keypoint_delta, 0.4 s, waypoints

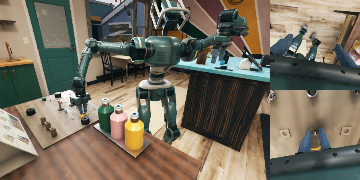R -344 481 769, 0 100 -1, 50 1 87, 21. L 452 113 725, 0 100 0, -73 0 -68, 110. Base. Camera 1307, 1 38 92, 100 -2 0

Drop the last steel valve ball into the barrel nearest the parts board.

R501503500509500518488500482 L500500500 B500500500
